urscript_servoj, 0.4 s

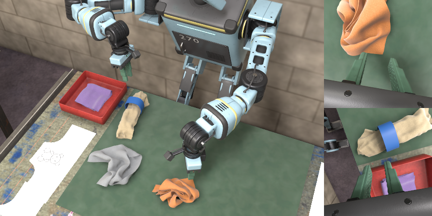R joints 127 53 -84 124 100 -88 -18, 426 -192 1009, 8 15 -99, 100 -2 8, 24. L joints 118 15 -87 39 90 -90 -34, 691 204 932, 2 -4 -100, -85 -53 1, 40. Torso joints 396. Base. Camera 1406 489 2158, -58 -31 -75, -44 90 -3
servoj([2.2156, 0.9327, -1.4735, 2.1591, 1.7507, -1.5370, -0.3166]) # right
rq_move(199) # right
servoj([2.0578, 0.2653, -1.5240, 0.6826, 1.5693, -1.5715, -0.5969]) # left
rq_move(163) # left
set_torso([0.396])
set_base([0.000, 0.000, 0.0000])

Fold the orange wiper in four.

servoj([2.0094, 0.2341, -1.5253, 0.6189, 1.5425, -1.5322, -0.6068]) # left
